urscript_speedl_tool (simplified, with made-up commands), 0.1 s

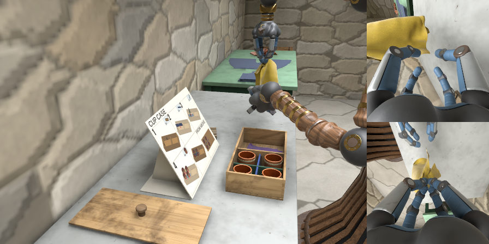R 390 292 1510, 0 100 0, -30 0 96, 1, tips 0 -11 180, 9 1 181, -1 9 181, -12 2 179. L 354 476 1397, 8 44 89, 65 66 -38, 57, tips 0 38 179, 39 0 179, 0 -39 179, -39 0 179. Base. Camera 624, -1 38 93, 100 3 0

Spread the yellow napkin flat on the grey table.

right: speedl(in_tool([0.000, 0.000, 0.000, 0.00, 0.00, 0.00]), a=5)
right: rq_move(255)
right: set_thumb([0.000, 0.000, 0.000])
right: set_index([0.000, 0.000, 0.000])
right: set_middle([0.000, 0.000, 0.000])
right: set_ring([0.000, 0.000, 0.000])
left: speedl(in_tool([0.015, -0.024, 0.124, 0.00, 0.00, 0.00]), a=5)
left: rq_move(180)
left: set_thumb([0.000, 0.000, 0.000])
left: set_index([0.000, 0.000, 0.000])
left: set_middle([0.000, 0.000, 0.000])
left: set_ring([0.000, 0.000, 0.000])
set_base([0.000, 0.000, 0.00])
